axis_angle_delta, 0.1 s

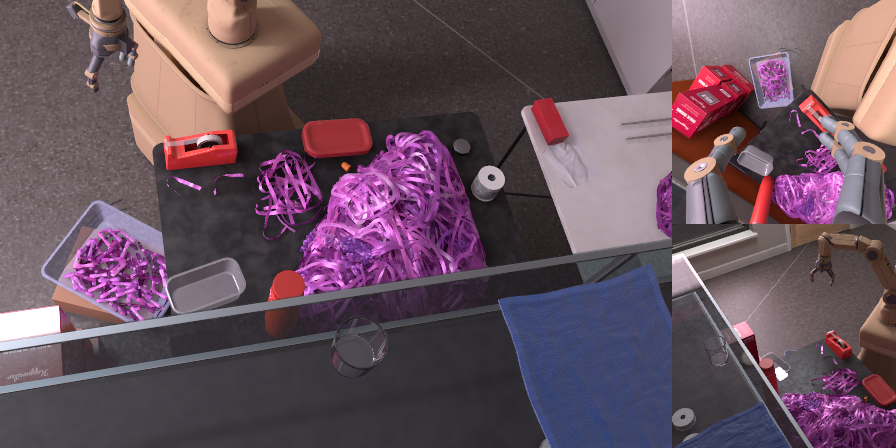R 119 -332 327, -2 -10 -99, -29 95 -9, 76, tips 0 -47 122, 10 43 123, -10 43 123. Camera 914 -679 1445, -24 38 -89, 66 74 14

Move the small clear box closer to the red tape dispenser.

position: 2.9 0.2 -1.8; rotation: -0.31 0.06 0.95 9.5; gripper: 5.9; thumb: 0.0 0.6 0.0; index: 0.0 -1.2 0.0; middle: 0.0 -1.2 0.0
